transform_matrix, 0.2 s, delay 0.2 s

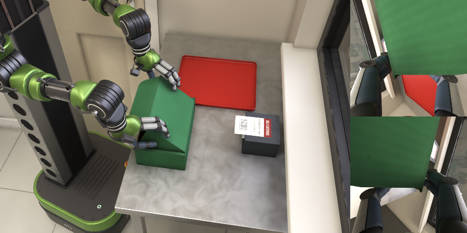R 513 -135 140, 55 52 -65, 47 45 76, 39, tips 0 -28 145, 12 27 147, -12 28 146. L 447 66 138, 76 -10 -64, -64 9 -76, 37, tips 0 28 145, 12 -27 147, -12 -26 146. Base. Camera 860 -677 985, -31 57 -76, 89 46 -1
right matrix: -0.686 0.473 0.553 0.513 0.727 0.447 0.521 -0.135 -0.001 0.759 -0.651 0.140; gripper: 0.039; thumb: 0.000 -0.028 0.145; index: 0.012 0.027 0.147; middle: -0.012 0.028 0.146
left matrix: -0.133 -0.638 0.758 0.447 -0.991 0.086 -0.101 0.066 -0.001 -0.765 -0.644 0.138; gripper: 0.037; thumb: 0.000 0.028 0.145; index: 0.012 -0.027 0.147; middle: -0.012 -0.026 0.146
base: 0.000 0.000 0.000

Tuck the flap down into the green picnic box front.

right matrix: -0.686 0.473 0.553 0.480 0.728 0.446 0.521 -0.164 0.000 0.760 -0.650 0.201; gripper: 0.063; thumb: 0.000 -0.041 0.146; index: 0.012 0.039 0.147; middle: -0.012 0.039 0.146
left matrix: -0.349 -0.635 0.689 0.455 -0.937 0.234 -0.259 0.086 0.003 -0.736 -0.677 0.124; gripper: 0.049; thumb: 0.000 0.034 0.145; index: 0.012 -0.032 0.147; middle: -0.012 -0.031 0.147
